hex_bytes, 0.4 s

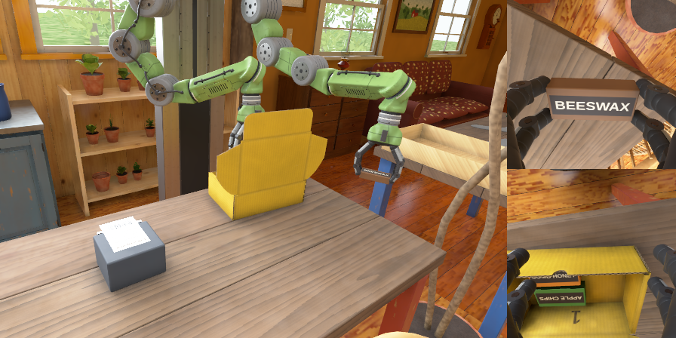R 23 419 1084, 7 99 -14, 87 1 49, 121, tips 18 -68 146, 18 68 147, -18 68 147, -18 -68 147. L 392 410 924, -7 99 -15, 90 0 -44, 81, tips 18 50 147, 18 -47 147, -18 -47 147, -18 49 147. Base. Camera 538, 3 41 91, 100 -7 0

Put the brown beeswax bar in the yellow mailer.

7D47E38187FA8098010AD8008008008008008008008008008008008007DB81B82180480A7FF79B8008008008008008008008008008008008008087F57FE
